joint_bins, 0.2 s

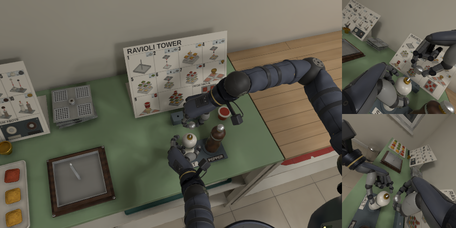R joints 83 64 -71 110 79 -68 21, 545 -258 211, 0 0 -100, 90 43 0, 9, tips 15 31 124, 16 66 125, 7 45 62, -10 43 56, -22 42 51. L joints 103 -1 -132 88 153 24 39, 544 -221 140, -14 -88 -45, -99 16 0, 44, tips 15 -6 125, 15 -88 126, 6 -43 74, -10 -40 66, -22 -39 60. Torso joints 710. Base. Camera 529 211 1015, 10 -51 -85, -95 -31 7

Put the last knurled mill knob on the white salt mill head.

125 123 126 124 126 131 127 0 128 128 128 128 128 128 128 128 128 128 128 128 128 128 128 126 124 130 124 135 127 122 118 128 128 128 128 128 128 128 128 128 128 128 128 128 128 128 128 128 128 128
